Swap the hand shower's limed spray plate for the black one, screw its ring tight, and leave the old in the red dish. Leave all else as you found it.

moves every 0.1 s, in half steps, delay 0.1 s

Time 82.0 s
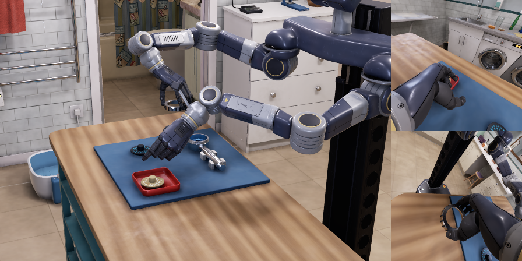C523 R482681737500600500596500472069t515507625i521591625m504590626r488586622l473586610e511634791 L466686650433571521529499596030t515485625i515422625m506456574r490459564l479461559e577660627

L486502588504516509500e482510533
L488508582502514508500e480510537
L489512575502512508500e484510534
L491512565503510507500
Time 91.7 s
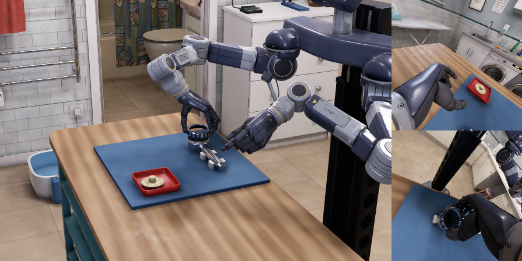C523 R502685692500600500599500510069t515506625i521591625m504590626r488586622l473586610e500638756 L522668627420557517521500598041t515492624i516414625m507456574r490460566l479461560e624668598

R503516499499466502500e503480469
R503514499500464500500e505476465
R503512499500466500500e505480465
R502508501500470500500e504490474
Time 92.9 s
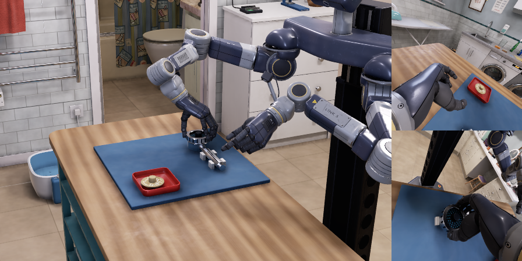C523 R502690692500600500597500475069t512507624i522591625m504590626r488586622l473586610e501635765 L522668627420557517521500598041t515492624i516414625m507456574r490460566l479461560e624668598

R502502504500606500500t504529497e531514599
R502504504499604502500e536510590
R502502504499600502500e537502574
R502502504500594500500t505530496m500491499e533496558
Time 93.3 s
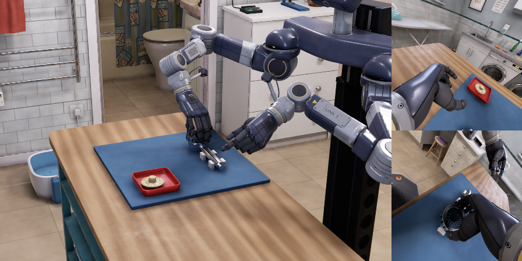C523 R502690692500600500552501415069t513506625i522590625m504590626r488586622l473586610e508636786 L522668627420557517521500598041t515492624i516414625m507456574r490460566l479461560e624668598

R502502504500588500500e525496539
R503502502500582500500e515504526
R505502503500578500500e506500509
R505502503500578500500e497498493
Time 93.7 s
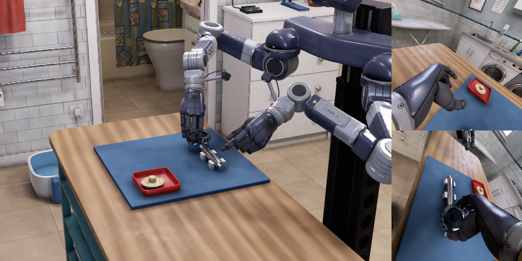C523 R502690692500600501489501401069t514506625i522591625m504590626r488586622l473586610e513636795 L522668627420557517521500598041t515492624i516414625m507456574r490460566l479461560e624668598

R504502500501578498500e483512478
R504502500501582498500t504528497i498478499e467540459 L502498501
R504502500500590500500e457532432
R504502500500598500500
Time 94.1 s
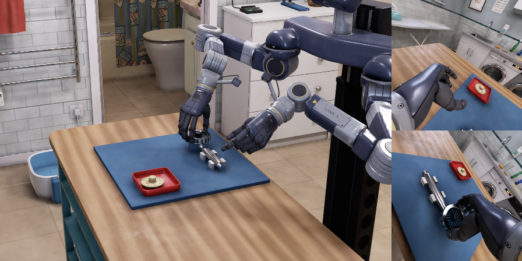C523 R502690693500600501436501423069t515507625i522591625m504590626r488586622l473586610e510639791 L522668627420557517521500598041t515492624i516414625m507456574r490460566l479461560e624668598

R505502499500602500500
R505502499500604500500e467470377
R504500498500606500500e481452381
R504500498500606500500e496450385
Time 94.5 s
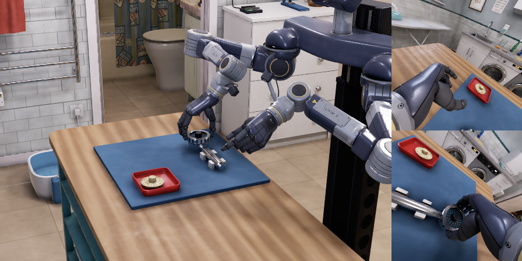C523 R503690692500600500401500486069t516507625i521591625m503590626r488586622l473586610e502636770 L522668627420557517521500598041t515492624i516414625m507456574r490460566l479461560e624668598

R503500499500606500500e509448398
R503500499500598500500t502530496i499479499e513456417
R501500498500578500500e513472440
R501500498500554500500e509484463
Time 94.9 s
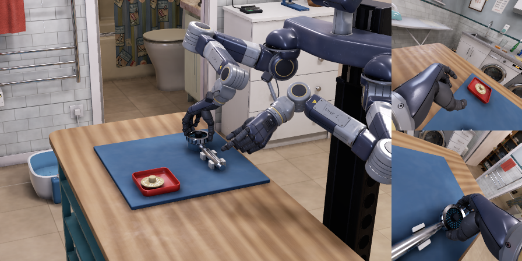C523 R503690692500600500419500559069t516506625i521591625m503590626r488586622l473586610e503625748 L522668627420557517521500598041t515492624i516414625m507456574r490460566l479461560e624668598

R502498501500528500500
R502500501t502529496
hold
hold
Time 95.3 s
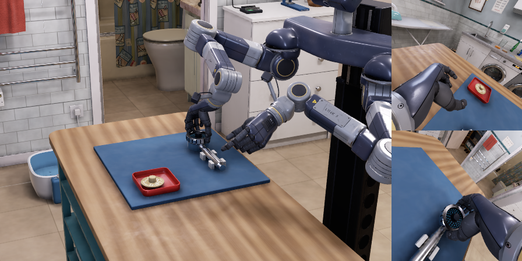C523 R503690692500600500436500577069t515507625i521591625m503590626r488586622l473586610e504623743 L522668627420557517521500598041t515492624i516414625m507456574r490460566l479461560e624668598

Rt501519499i499486500m501494500l499503499
R502500501498498499500t500504500i500497500m500499500l500501500
R502500501498492499500t500499500i500501500m500501500r500501500
R502500501500482500500t500498500i500502500m500502500r500503500l500502499e496508510
R501500503500448500500t500497500i500503500m500503500r500504500l500503499e490520531
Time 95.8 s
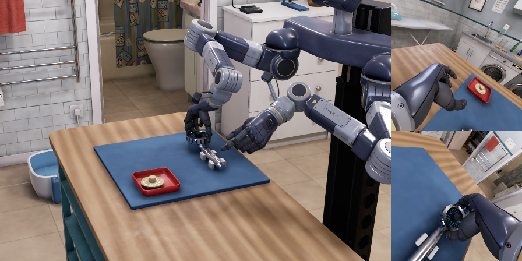C523 R503690692501600500433501574073t516505624i521593625m503591626r488586622l473586610e504623744 L522668627420557517521500598041t515492624i516414625m507456574r490460566l479461560e624668598

R501500503500414500500t500493500i500504500m500505500r500508500l500506498e485534563
R501498505497398501500t500491500i500507501m501508500r500511500l499509497e488544584
R501498505497396501500i500504501m501505500l499508497e495548600
R501498503500396500500i499500500l500506498e504548608
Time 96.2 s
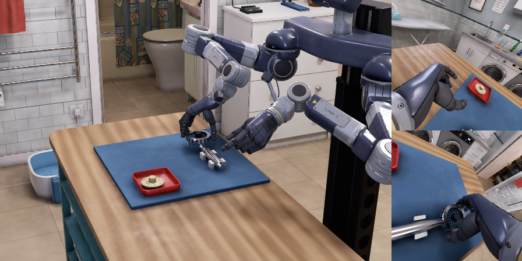C523 R503690692501600500402501520089t515496625i521601626m504598626r487597622l472594607e502629756 L522668627420557517521500598041t515492624i516414625m507456574r490460566l479461560e624668598

R499500502500398500500i500497500
R499500502500400500500i500501499l500502499 L502500501
R501500503500404500500i501504498e535538604
R501500503500408500500i501505497
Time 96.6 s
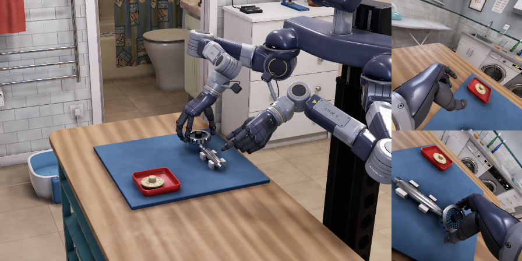C523 R502690692501600501416501446088t515495624i521596627m504599626r487599622l473597606e505639781 L522668627420557517521500598041t515492624i516414625m507456574r490460566l479461560e624668598

R501500503498414499500i501506496
R500500500498416499500i500503497
R498498499500416500500i500501500
R500500500500416500500i500498501e497542493
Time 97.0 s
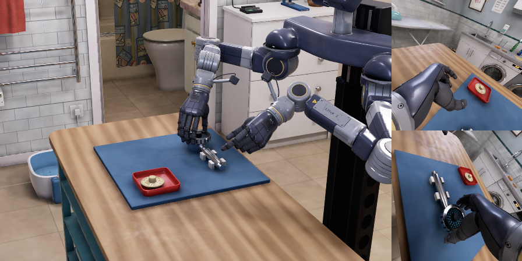C523 R502690692500600501466501406091t515495624i521601624m504599626r487599622l472598606e511648794 L522668627420557517521500598041t515492624i516414625m507456574r490460566l479461560e624668598

R500500500500412500500i500498501
R500500500499404502500
R501500498499398502500e469522436
R501500498500396500500
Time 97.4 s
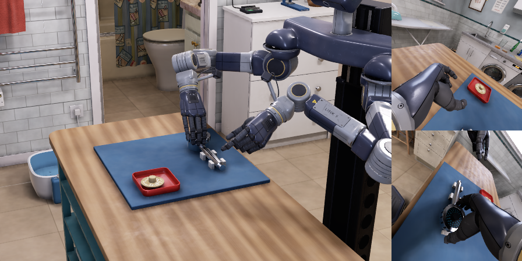C523 R502691692500600500534500406090t515495624i521599625m504599626r487599622l472598606e509658789 L522668627420557517521500598041t515492624i516414625m507456574r490460566l479461560e624668598

R501498498500396500500e465486415
R503498499500396500500
R503498499499396502500e474470404
R504500498499394502500e479438408
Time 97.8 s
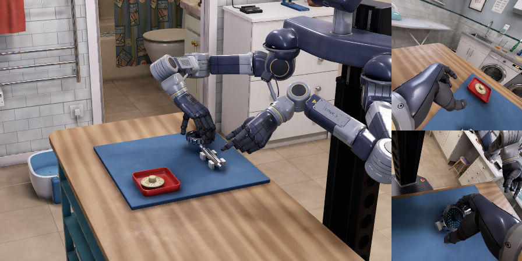C523 R502691692500600500591500458090t515495624i521599625m504599626r487599622l472598606e502656772 L522668627420557517521500598041t515492624i516414625m507456574r490460566l479461560e624668598

R504500498501396503500e490408409
R503498499501398503500e501402409
R503496499500412500500e509424424
R503498499500434500500e511450444
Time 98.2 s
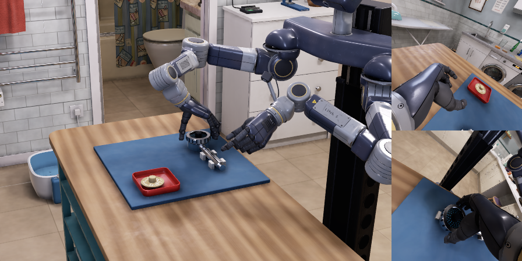C523 R502690691499600500594501533090t515495624i521599625m504599626r487599622l472598606e500639753 L522668627420557517521500598041t515492624i516414625m507456574r490460566l479461560e624668598

R502500501500460500500e509470466
hold
hold
hold
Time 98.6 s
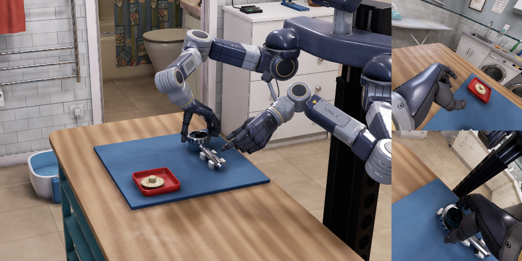C523 R502690691500600500583500555090t515495624i521599625m504599626r487599622l472598606e502632745 L522668627420557517521500598041t515492624i516414625m507456574r490460566l479461560e624668598

hold
Rt500502500i500497500m500500499r500499500l500498501
Rt500510500i500488500m500491499r500491500l500491503
Rt500512500i500487501m500489500r500489500l500489503
R502500501500504500500t499511500i500499500m500488500r500489500
R502500501500510500500t499500500i499498500m500501500r500496500l500500501
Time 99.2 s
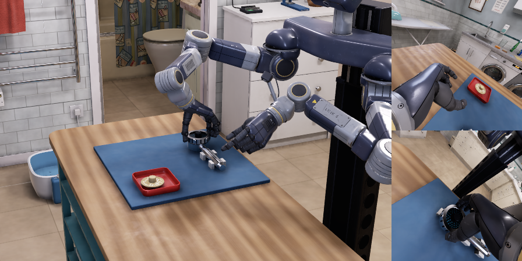C523 R502690691500600500584500555074t516503625i522591625m504592625r488591622l472589609e501632745 L522668627420557517521500598041t515492624i516414625m507456574r490460566l479461560e624668598

R502498501500520500500t501513501i499491500m500501500
R501500503499550502500t502526499i499483500m500496500e496502533
R500500504499580502500t503532498i499482500m500493500
R500498504500594500500t503530497i499481500e502496574
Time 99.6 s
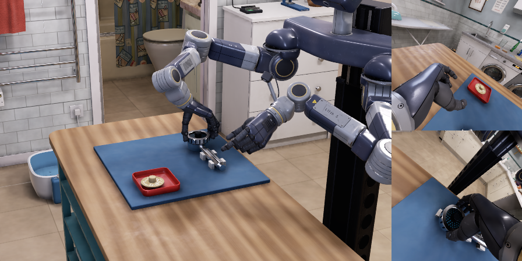C523 R502691691499600500593501537071t514505625i521590625m504590625r488587622l472589609e501632749 L522668627420557517521500598041t515492624i516414625m507456574r490460566l479461560e624668598

R501500505498596499500t504532496i499478499m500491499r500497500l500497500
R502500504500596500500i499477499e509518592
R502500504500596500500e513534597
R502500504500596500500e521528595
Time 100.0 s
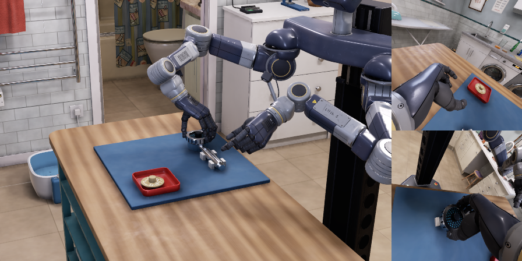C523 R501691692499600501594501467069t514507625i521591625m504590625r488585622l472586609e502633767 L522668627420557517521500598041t515492624i516414625m507456574r490460566l479461560e624668598

R504500505498596499500
R504500505499596502500e535500580
R505500503499594502500t505531495e534504568
R505500503500590500500e530496551
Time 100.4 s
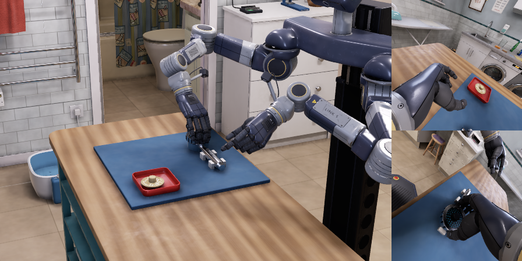C523 R502691692500600501549501413069t514507625i521591625m503590625r488584622l472586609e508636786 L522668627420557517521500598041t515492624i516414625m507456574r490460566l479461560e624668598

R505500503500584500500e523494535
R504500500499578502500e515498521
R504500500499576502500e506498509
R504500500500574500500e495502492
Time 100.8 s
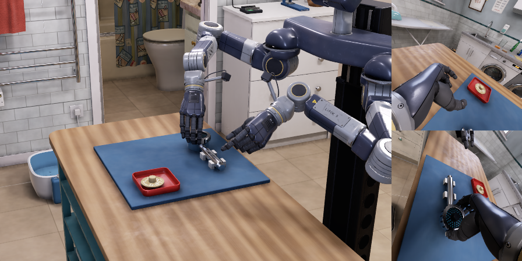C523 R502691693500600500487500401069t515507625i521591625m503590625r488584622l472586609e514635795 L522668627420557517521500598041t515492624i516414625m507456574r490460566l479461560e624668598

R504500500502576501500e478530475
R505500499502582501500e463548456
R504500498502588501500
R504500498502594501500
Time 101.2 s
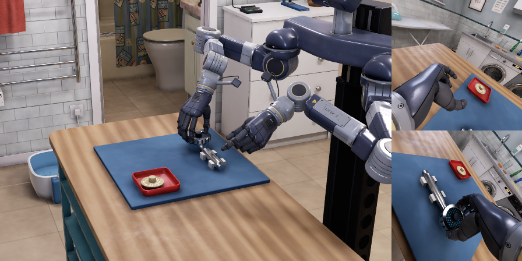C523 R502691693501600500435501424069t515507625i521591625m503590625r488584622l472586609e510641791 L522668627420557517521500598041t515492624i516414625m507456574r490460566l479461560e624668598

R504500498502596501500
R504500498502596501500e468468387
R504500498502596501500e480462383
R502500497502596501500e493456388
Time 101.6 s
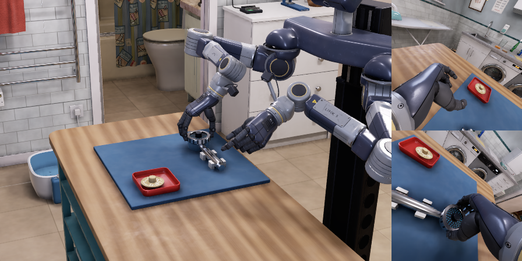C523 R503691693501600500401501485069t515507625i521591625m503590625r488584622l472586609e502635771 L522668627420557517521500598041t515492624i516414625m507456574r490460566l479461560e624668598

R502500497502596501500e505452400
R501500498502596501500t504530496e512460411
R501500498500582500500e513472433
R501500498500562500500e510482452
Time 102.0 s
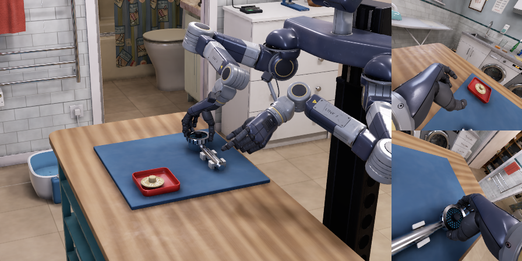C523 R503691692500600500416500554069t515507625i521591625m503590625r488584622l472586609e503626750 L522668627420557517521500598041t515492624i516414625m507456574r490460566l479461560e624668598

R501500498500536500500e508486472
R500498500500514500500
hold
R500500500
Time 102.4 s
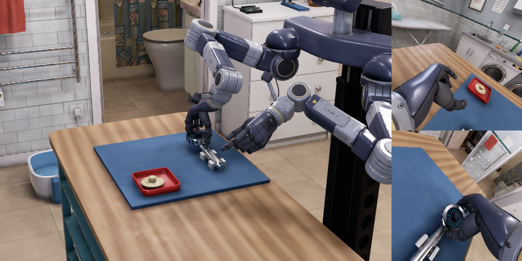C523 R503691692500600500436500577069t515507625i521591625m503590625r488584622l472586609e505622744 L522668627420557517521500598041t515492624i516414625m507456574r490460566l479461560e624668598

Rt504527497i500480499m501492499
Rt502512500i500491500m500497500
R500500500500498500500t500499500i500501500m500501500
R501500498500494500500t500498500i500502500m500502500r500502500l500502500
R502500501500488500500t500498500i500503500m500503500r500504500l500503500e495512504
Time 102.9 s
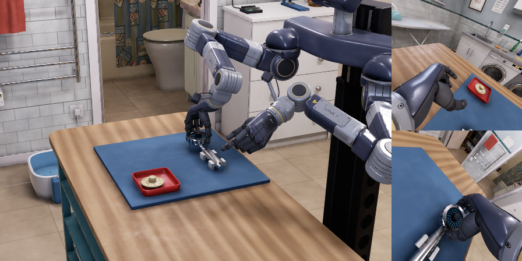C523 R503691692500600500436500577071t515505625i521592625m503591625r488584622l472586609e505622744 L522668627420557517521500598041t515492624i516414625m507456574r490460566l479461560e624668598

R502498501500460500500t500497500i500503500m500504500r500505500l500503500e490520524
R501500503501422498500t500491500i500505501m500508500r500513500l500509497e487526553
R501500505500402500500i500506500m501506500l500510496e485538582
R501498505498396499500i500501500m501503500e492546598
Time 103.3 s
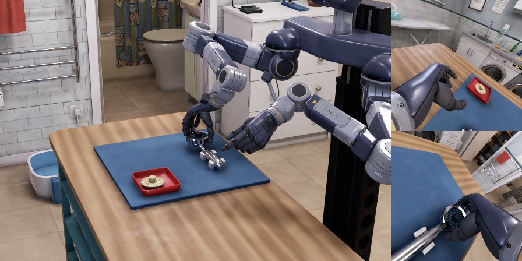C523 R503691692501600500415501553081t515501625i521597625m503596625r487591622l472592608e503626750 L522668627420557517521500598041t515492624i516414625m507456574r490460566l479461560e624668598

R501498503500396500500e500552608
R501498503499396502500i500499500m500499500
R501500503500400500500
R501500503500402500500e535536604
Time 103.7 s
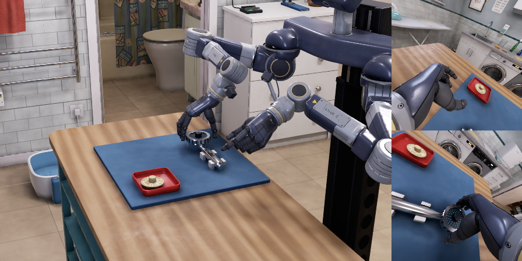C523 R502691692501600500403501477089t515495625i521598625m504599625r487599622l472599605e503636773 L522668627420557517521500598041t515492624i516414625m507456574r490460566l479461560e624668598

R500500500500406500500
R499498502498412499500e533534565
R499500502498416499500
R500500500498418499500
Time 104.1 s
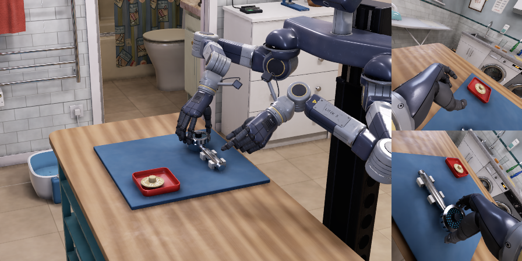C523 R502691692500600501441501419089t515495625i521599625m504599625r487599622l472599605e510644792 L522668627420557517521500598041t515492624i516414625m507456574r490460566l479461560e624668598

R500500500498418499500
R500500500500414500500e490534482
R500500500500408500500
R501498498500404500500e471524445
